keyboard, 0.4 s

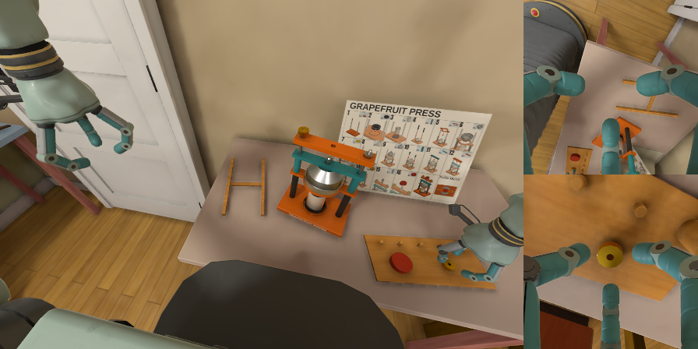R 509 555 206, 0 100 0, 98 0 -19, 45, tips 0 -30 146, 27 16 146, -26 15 146. L -302 261 296, 0 100 1, -63 0 78, 50, tips 0 33 133, 28 -16 134, -28 -16 134. Base. Camera 600, 0 73 68, 100 0 0

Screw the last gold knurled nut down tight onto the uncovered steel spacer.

R> f15 x14 thumb 0 7 0 index -6 -3 0 middle 6 -4 0
